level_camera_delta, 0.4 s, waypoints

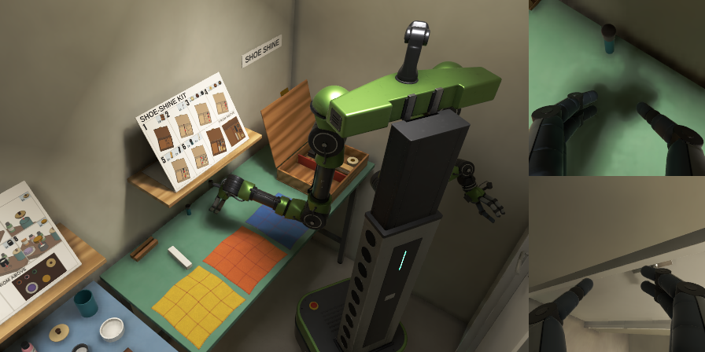R 956 1263 1207, 51 29 -81, -12 -91 -40, 66, tips 0 -42 145, 12 41 147, -12 41 146. L -213 1339 1346, -48 87 8, 16 0 99, 53, tips 0 35 145, 12 -34 146, -12 -35 146. Base. Camera 2240, 0 66 75, 100 0 0

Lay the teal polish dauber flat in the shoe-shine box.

R500500500t500499500i500500500m500500500 L413506493500498501501t500500500i500500500m500500500 B500500500
